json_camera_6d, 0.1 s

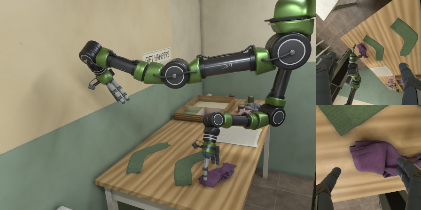R 246 302 1167, 13 92 36, 51 -38 78, 118, tips 0 -68 146, 12 67 147, -12 67 146. L -163 -27 1101, 55 80 24, -35 -4 94, 126, tips 0 75 145, 12 -74 146, -12 -74 146. Base. Camera 1500, -8 -95 -29
{"right": {"position": [0.246, 0.302, 1.167], "rotation": [-0.853, -0.084, 0.516, 0.507, -0.376, 0.776], "gripper": 0.118, "thumb": [0.000, -0.068, 0.146], "index": [0.012, 0.067, 0.147], "middle": [-0.012, 0.067, 0.146]}, "left": {"position": [-0.163, -0.027, 1.101], "rotation": [-0.761, 0.594, -0.260, -0.350, -0.039, 0.936], "gripper": 0.126, "thumb": [0.000, 0.075, 0.145], "index": [0.012, -0.074, 0.146], "middle": [-0.012, -0.074, 0.146]}, "base": [0.000, 0.000, 0.000]}

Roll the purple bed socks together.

{"right": {"position": [0.247, 0.317, 1.171], "rotation": [-0.852, -0.085, 0.516, 0.507, -0.374, 0.776], "gripper": 0.118, "thumb": [0.000, -0.068, 0.146], "index": [0.012, 0.067, 0.146], "middle": [-0.012, 0.068, 0.147]}, "left": {"position": [-0.163, -0.027, 1.101], "rotation": [-0.761, 0.594, -0.259, -0.350, -0.039, 0.936], "gripper": 0.126, "thumb": [0.000, 0.075, 0.145], "index": [0.012, -0.074, 0.147], "middle": [-0.012, -0.074, 0.146]}, "base": [0.000, 0.000, 0.000]}
